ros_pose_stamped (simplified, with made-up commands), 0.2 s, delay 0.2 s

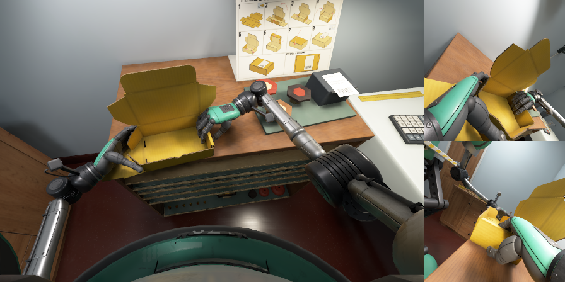R 424 13 851, -35 45 -82, -25 80 55, 15, tips 17 33 124, 22 66 126, 4 59 125, -13 57 122, -27 73 109. L 376 208 885, 19 -98 -9, -98 -19 4, 96, tips 14 32 111, 21 -125 111, 5 -125 113, -13 -125 110, -28 -120 90. Base. Head 0 54. Camera 93 -1 1358, 54 0 -84, 0 -100 0
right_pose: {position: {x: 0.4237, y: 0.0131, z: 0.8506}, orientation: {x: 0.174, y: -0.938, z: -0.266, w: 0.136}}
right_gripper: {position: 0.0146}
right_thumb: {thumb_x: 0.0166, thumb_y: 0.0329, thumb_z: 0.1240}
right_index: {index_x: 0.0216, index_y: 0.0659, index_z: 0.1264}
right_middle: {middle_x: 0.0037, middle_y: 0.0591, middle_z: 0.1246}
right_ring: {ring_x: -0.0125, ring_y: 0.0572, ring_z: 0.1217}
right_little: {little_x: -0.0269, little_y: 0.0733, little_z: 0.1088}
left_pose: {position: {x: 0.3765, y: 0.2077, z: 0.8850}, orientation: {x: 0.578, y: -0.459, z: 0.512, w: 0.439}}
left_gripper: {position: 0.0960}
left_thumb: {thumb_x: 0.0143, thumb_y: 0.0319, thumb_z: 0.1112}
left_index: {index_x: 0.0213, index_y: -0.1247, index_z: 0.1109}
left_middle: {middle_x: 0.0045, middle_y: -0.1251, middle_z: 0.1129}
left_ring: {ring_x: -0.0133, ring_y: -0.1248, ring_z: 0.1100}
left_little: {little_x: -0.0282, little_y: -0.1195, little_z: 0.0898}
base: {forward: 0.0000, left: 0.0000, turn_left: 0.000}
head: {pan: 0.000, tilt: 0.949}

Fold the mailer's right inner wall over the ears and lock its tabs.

right_pose: {position: {x: 0.4231, y: 0.0128, z: 0.8388}, orientation: {x: 0.163, y: -0.935, z: -0.279, w: 0.150}}
right_gripper: {position: 0.0002}
right_thumb: {thumb_x: 0.0160, thumb_y: 0.0406, thumb_z: 0.1227}
right_index: {index_x: 0.0213, index_y: 0.0562, index_z: 0.1244}
right_middle: {middle_x: 0.0037, middle_y: 0.0586, middle_z: 0.1246}
right_ring: {ring_x: -0.0125, ring_y: 0.0571, ring_z: 0.1213}
right_little: {little_x: -0.0273, little_y: 0.0715, little_z: 0.1089}
left_pose: {position: {x: 0.3779, y: 0.2090, z: 0.8721}, orientation: {x: 0.580, y: -0.452, z: 0.511, w: 0.445}}
left_thumb: {thumb_x: 0.0140, thumb_y: 0.0312, thumb_z: 0.1106}
left_index: {index_x: 0.0208, index_y: -0.1224, index_z: 0.1117}
left_middle: {middle_x: 0.0036, middle_y: -0.1241, middle_z: 0.1128}
left_ring: {ring_x: -0.0122, ring_y: -0.1233, ring_z: 0.1106}
left_little: {little_x: -0.0272, little_y: -0.1215, little_z: 0.0858}
base: {forward: 0.0001, left: 0.0000, turn_left: 0.000}
